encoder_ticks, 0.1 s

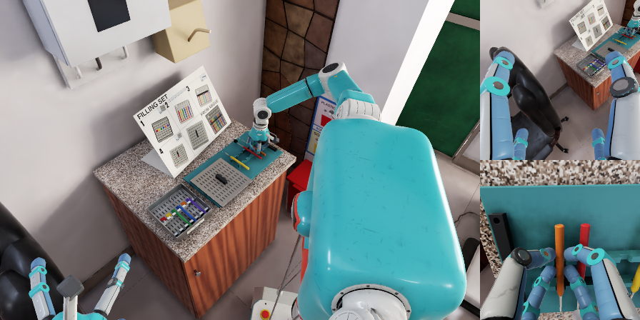R joints 9 79 -39 93 77 -58 0, 323 -545 790, 3 3 -100, 97 23 4, 18, tips 0 -16 123, 16 0 123, 0 16 123, -16 0 123. L joints 48 74 7 102 -67 85 -77, 441 330 1341, 47 -71 -52, -62 -69 38, 126, tips 0 73 123, 73 0 123, 0 -73 123, -73 0 123. Torso joints 510. Base. Camera 202 442 1792, 13 -66 -74, -98 -21 1
2145,2946,1601,3107,2927,1392,2046,18,0,-16,123,16,0,123,0,16,123,-16,0,123,2589,2894,2128,3209,1289,3015,1177,126,0,73,123,73,0,123,0,-73,123,-73,0,123,510,0,0,2048

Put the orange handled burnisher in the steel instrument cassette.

2145,2946,1601,3107,2927,1392,2046,10,0,-11,123,12,0,123,0,11,123,-11,0,123,2589,2894,2128,3209,1289,3015,1177,126,0,73,123,73,0,123,0,-73,123,-73,0,123,510,0,0,2048
